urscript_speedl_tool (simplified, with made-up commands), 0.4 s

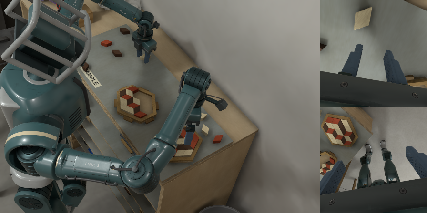R 179 1131 853, 0 100 0, -3 0 -100, 110. L 44 1453 1461, 0 100 1, 66 1 -75, 39. Base. Camera 1527, 6 77 63, 100 -8 0

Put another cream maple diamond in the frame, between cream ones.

right: speedl(in_tool([0.000, 0.000, 0.000, 0.00, 0.00, 0.00]), a=5)
right: rq_move(0)
left: speedl(in_tool([0.093, -0.067, 0.013, 0.00, 0.00, -0.07]), a=5)
left: rq_move(164)
set_base([0.000, 0.000, 0.000])
